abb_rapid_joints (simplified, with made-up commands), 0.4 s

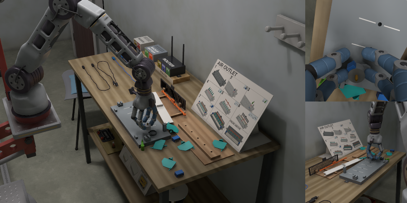R joints 43 31 104 1 45 -61, 710 -365 63, -1 2 -100, 95 31 0, 16, tips 18 -16 147, 18 16 147, -18 19 147, -18 -19 147. Torso joints 323. Base. Camera 175 -1574 980, 37 77 -52, 90 -44 -1
MoveAbsJ [42.5,31.4,104.5,0.7,45.0,-60.8], v10, fine, tool0;
g_MoveTo 15.7;
Set_thumb [18.3,-15.7,146.6];
Set_index [18.4,16.0,146.6];
Set_middle [-18.4,18.9,147.1];
Set_ring [-18.4,-18.9,147.3];
Set_torso [322.8];
Set_base [0.0,0.0,0.0];

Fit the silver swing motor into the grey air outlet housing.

MoveAbsJ [43.2,33.6,100.8,0.6,47.5,-90.7], v40, fine, tool0;
g_MoveTo 16.3;
Set_thumb [18.3,-15.9,146.7];
Set_index [18.4,16.6,146.3];
Set_middle [-18.4,3.4,141.6];
Set_ring [-18.4,-2.8,141.3];
Set_base [0.0,-0.1,0.0];
